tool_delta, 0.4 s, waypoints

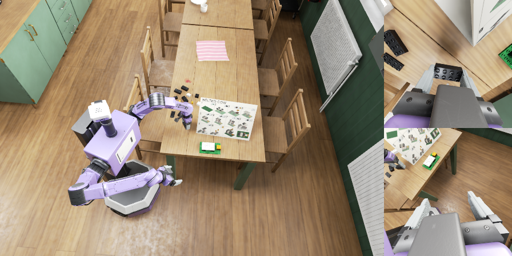R -48 1339 553, 51 76 40, 61 0 -79, 94. L 17 1606 1079, 0 100 0, 43 0 -90, 62. Base. Camera 2431, 3 84 55, 100 -4 0

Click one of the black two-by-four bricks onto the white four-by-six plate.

R500500500 L541663489499500546490 B500500500
